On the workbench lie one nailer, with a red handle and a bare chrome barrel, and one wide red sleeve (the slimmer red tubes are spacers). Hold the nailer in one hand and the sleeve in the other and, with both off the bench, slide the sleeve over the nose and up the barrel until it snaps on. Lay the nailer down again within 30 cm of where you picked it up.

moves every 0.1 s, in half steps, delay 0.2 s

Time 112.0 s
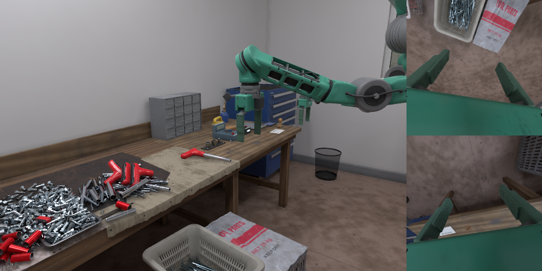C515 R651592662500600500438500422104e705550588 L540562477500600500562500579104e629525466

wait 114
B503505503
B507514507
B512524513
B516532518
B521541522
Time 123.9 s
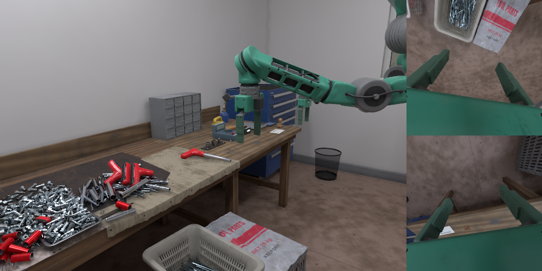C515 R648591661500600500439500421104e702550587 L538562475500600500561500579104e627525464

B524548525
B526553528
B528558531
B529559532
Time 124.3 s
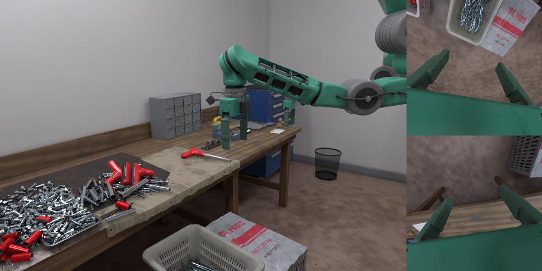C515 R621591650500600500444500417104e680550579 L523562457500600500556500583104e613525452

B530560533
B529559532
B528556530
B526552528
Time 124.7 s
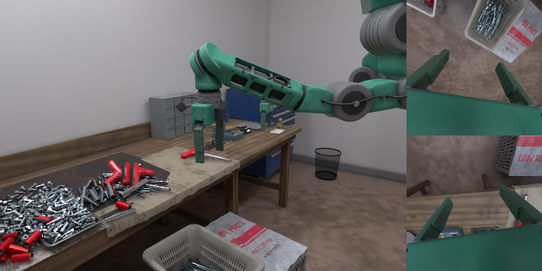C515 R582592629500600500452500412104e648550565 L503562428500600500548500588104e594525431

B523546525
B519539522
B515531517
B511522512
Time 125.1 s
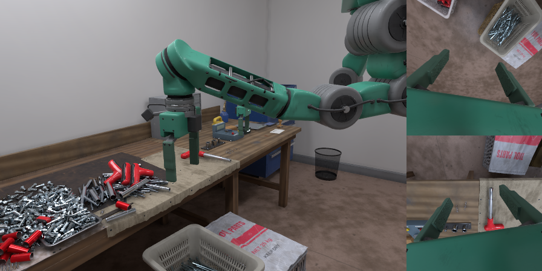C515 R549592608500600500460500408104e620550549 L488561401500600500540500592104e578525412

B506511506
hold
hold
hold
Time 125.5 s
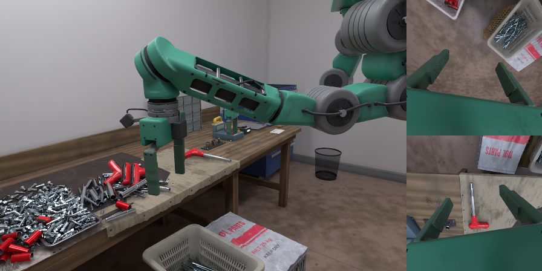C515 R535592597500600500463500407104e609550542 L482561388500600500537500593104e571525403

hold
hold
hold
hold
